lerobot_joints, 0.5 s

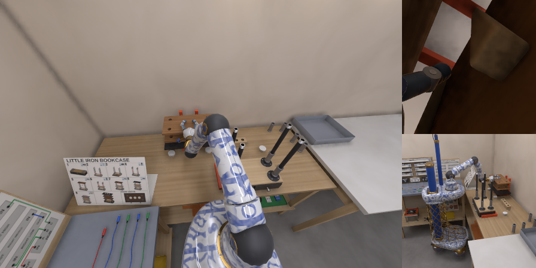R joints -9 59 14 103 17 -74 -17, 730 153 994, 100 0 -2, 2 -1 100, 44, tips 0 -30 147, 25 15 146, -26 15 147. Torso joints 583. Base. Head -6 46. Camera 21 143 1609, 69 -7 -72, -10 -100 0
{"j1.pos": -9.0, "j2.pos": 58.9, "j3.pos": 14.0, "j4.pos": 102.8, "j5.pos": 17.1, "j6.pos": -73.9, "j7.pos": -16.6, "grip.pos": 31, "thumb_x.pos": 0.0, "thumb_y.pos": -30.1, "thumb_z.pos": 146.5, "index_x.pos": 25.4, "index_y.pos": 14.7, "index_z.pos": 146.4, "middle_x.pos": -26.0, "middle_y.pos": 15.1, "middle_z.pos": 146.6, "t1.pos": 583.4, "forward.pos": 0.0, "left.pos": 0.0, "turn_left.pos": 0.0, "pan.pos": -5.7, "tilt.pos": 45.7}

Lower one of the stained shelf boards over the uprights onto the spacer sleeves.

{"j1.pos": -8.9, "j2.pos": 59.1, "j3.pos": 13.8, "j4.pos": 101.6, "j5.pos": 16.9, "j6.pos": -72.6, "j7.pos": -16.7, "grip.pos": 27, "thumb_x.pos": 0.0, "thumb_y.pos": -25.1, "thumb_z.pos": 146.5, "index_x.pos": 21.4, "index_y.pos": 12.7, "index_z.pos": 146.4, "middle_x.pos": -22.0, "middle_y.pos": 12.1, "middle_z.pos": 146.7, "t1.pos": 583.4, "forward.pos": 0.0, "left.pos": 0.1, "turn_left.pos": 0.0, "pan.pos": -5.8, "tilt.pos": 45.7}
